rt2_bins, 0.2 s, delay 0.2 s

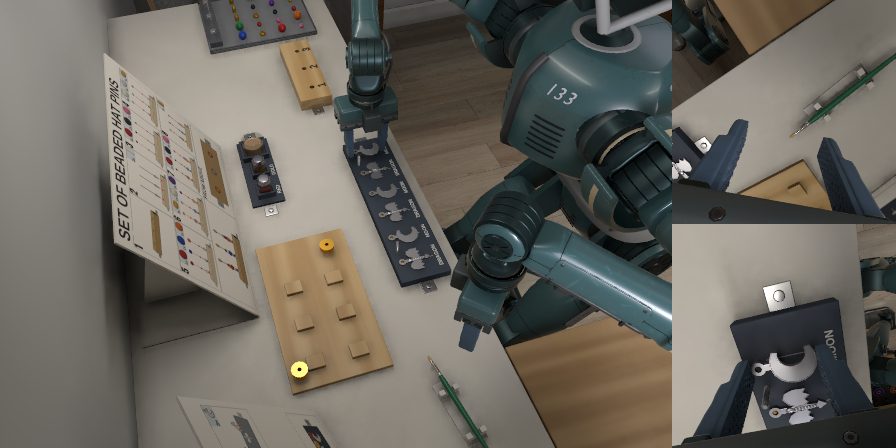R 365 -148 36, 0 0 -100, -100 -2 0, 53. L 346 320 131, 1 0 -100, 69 73 1, 60. Base. Camera 612 661 843, -14 -61 -78, -97 25 -3

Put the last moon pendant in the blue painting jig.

0 128 128 127 128 128 128 136 128 128 128 128 128 128 115 128 128 128
